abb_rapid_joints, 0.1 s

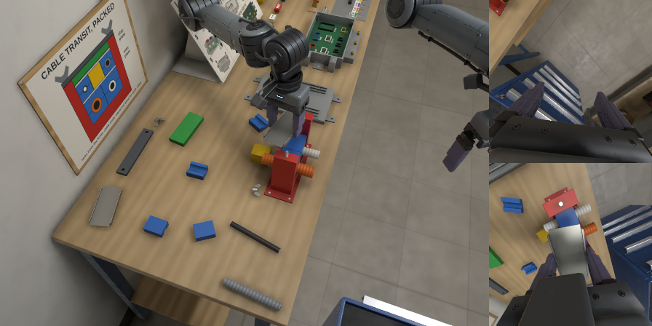R joints -10 0 -18 118 -13 -103 -101, 364 -109 192, 11 4 -99, 75 66 10, 57. L joints 37 -7 8 72 -31 -111 27, 610 197 276, 0 0 -100, 0 100 0, 94. Torso joints 746. Base. Camera 925 -366 894, -56 15 -81, 27 96 0
T_ROB_R: MoveAbsJ [-9.5,0.0,-18.2,118.3,-12.8,-103.2,-100.9], vmax, fine, tool0;
T_ROB_R: g_MoveTo 57.0;
T_ROB_L: MoveAbsJ [37.1,-7.3,8.3,71.9,-31.4,-111.2,27.3], vmax, fine, tool0;
T_ROB_L: g_MoveTo 94.0;
Set_torso [745.8];
Set_base [0.0,0.0,0.0];

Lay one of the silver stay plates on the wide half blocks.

T_ROB_R: MoveAbsJ [-8.7,-2.6,-19.0,116.2,-16.9,-102.4,-109.6], vmax, fine, tool0;
T_ROB_R: g_MoveTo 47.2;
T_ROB_L: MoveAbsJ [37.1,-7.3,8.3,71.9,-31.4,-111.1,27.3], vmax, fine, tool0;
